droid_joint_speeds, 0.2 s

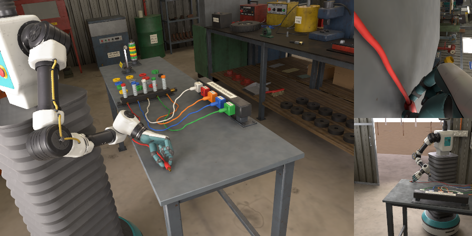R joints -40 25 113 -38 -78 45, 150 -482 873, -41 -60 -69, 82 -57 0, 4, tips 15 33 125, 15 61 126, 7 44 73, -10 40 65, -21 39 58. Torso joints 452. Base. Camera -476 -1048 1474, 70 55 -44, 58 -81 -9

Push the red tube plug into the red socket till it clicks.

[-0.07, 0.11, 0.19, 0.09, -0.12, -0.02, 1.00, -0.001, -0.020, 0.008, -0.003, 0.017, 0.007, 0.000, 0.001, -0.007, 0.000, -0.001, -0.008, 0.002, 0.000, -0.008, 0.000, 0.000, 0.000, 0.00]
